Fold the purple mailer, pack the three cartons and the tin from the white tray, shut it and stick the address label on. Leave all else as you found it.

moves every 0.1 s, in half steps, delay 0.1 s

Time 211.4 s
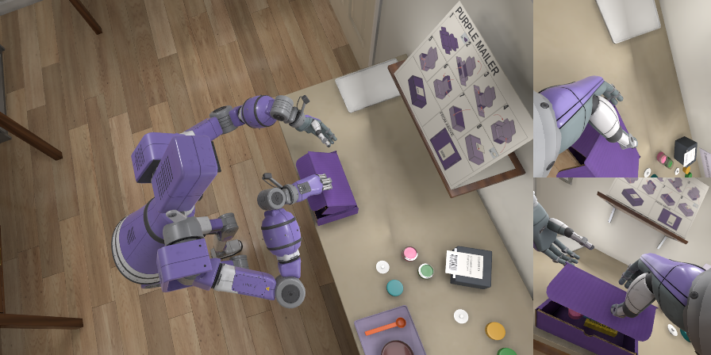C568 R487854379524594526591469528044t515517625i521576625m504577625r487577622e463845289 L506860421561533428484416448080t515500624i521406625m504406625r487405621e409857447

L575538466493512527500
L554534432500514519500
Rt500501500 L542532411506514513500
L537528409507512511500
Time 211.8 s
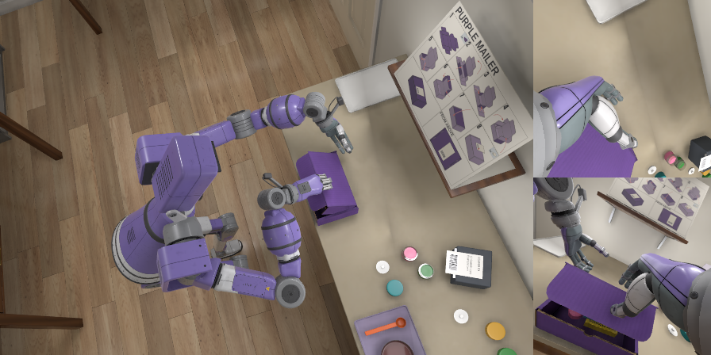C568 R488854379524594526591469528045t515517625i521576625m504577625r487577622e463845289 L520868410545541420494412452080t515500624i521406625m504406625r487405621e425848434

L534526410505512510500
L531522413503512509500
Rt500501499 L523516423
L515510435501502503500
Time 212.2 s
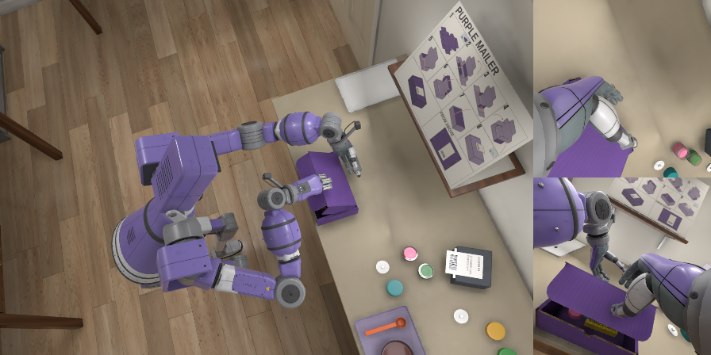C568 R487854379524594526591469528044t515517625i521576625m504577625r487577622e463845289 L526873391534546418496414450080t515500624i521406625m504406625r487405621e434843420

L510506444
L509504446
L506504462
L502502482
